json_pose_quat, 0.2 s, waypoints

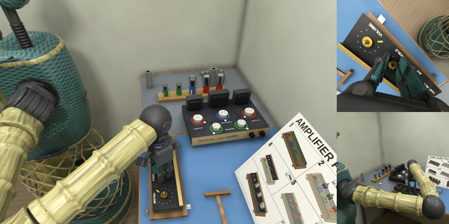R 519 -445 65, 0 0 -100, -45 89 0, 27. Base. Camera 526 -875 685, 5 76 -64, 99 -11 -5
{"arm": {"position": [0.519, -0.445, 0.065], "rotation": [0.001, 0.230, -0.973, 0.000], "gripper": 0.027}, "base": [0.000, 0.000, 0.000]}

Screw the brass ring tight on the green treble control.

{"arm": {"rotation": [0.001, 0.439, -0.898, 0.000]}}
